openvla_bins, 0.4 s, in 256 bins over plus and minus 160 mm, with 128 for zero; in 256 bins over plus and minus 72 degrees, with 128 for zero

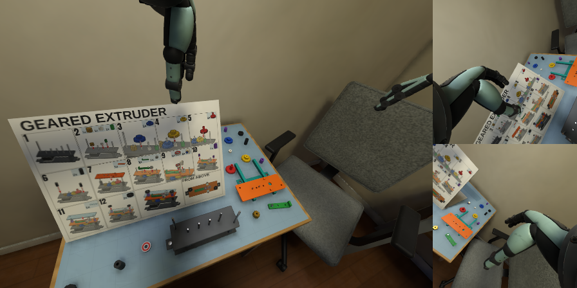R 328 -38 265, -11 70 71, -35 -70 63, 81, tips 13 -10 103, 18 89 104, 3 90 105. L -47 -83 208, -11 69 71, -3 71 -70, 51, tips 13 -7 105, 20 -68 106, 5 -71 105. Base. Head -21 29. Camera 482, 11 -70 -71

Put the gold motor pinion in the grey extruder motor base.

128 128 128 128 128 128 255 128 128 128 128 128 128 128 128 128 160 179 173 125 150 151 122 128 129 128 128 127 128 128 130 128 128 128 128 128 128
